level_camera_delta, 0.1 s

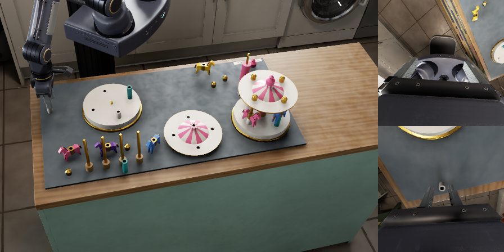R -421 1209 1112, 1 100 1, 7 1 -100, 34. L 69 852 1594, 0 100 0, -43 0 -90, 110. Base. Camera 1276, 4 76 64, 100 -6 0

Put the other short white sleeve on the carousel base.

R490503498499501501500 L501500500 B500500500
